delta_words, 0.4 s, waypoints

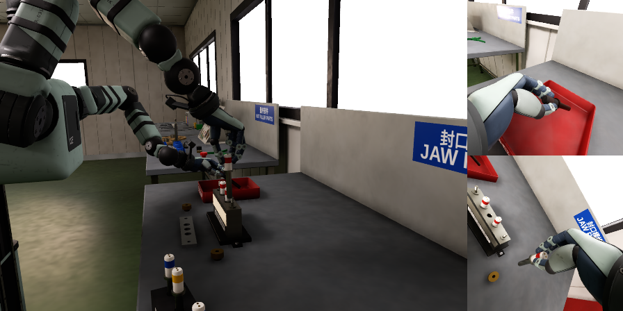R -17 144 745, 1 100 0, 88 -1 47, 9, tips 13 28 104, 20 47 106, 5 51 105, -8 36 47. L -51 293 1230, 82 51 -27, -32 0 -95, 9, tips 12 -27 104, 20 -48 105, 5 -49 105, -8 -36 47. Base. Camera 1231, 0 18 98, 100 3 0

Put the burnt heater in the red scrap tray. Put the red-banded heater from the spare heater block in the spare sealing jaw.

R right 0 close 9t501508498i499496499m500496498r500500500 L down 23 close 9t501492498i499506498m500504498r500500500 B500500500
